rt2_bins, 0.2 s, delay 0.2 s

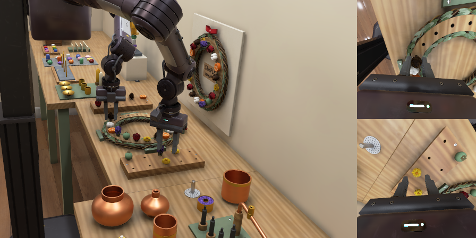R 335 -293 87, 0 0 -100, -73 69 0, 42. L 227 58 57, 0 1 -100, 98 -19 0, 25. Base. Camera -73 -1307 664, 37 84 -40, 93 -37 7

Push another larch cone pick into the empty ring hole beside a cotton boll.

0 128 128 128 128 128 128 159 128 128 125 129 128 98 255 128 128 128
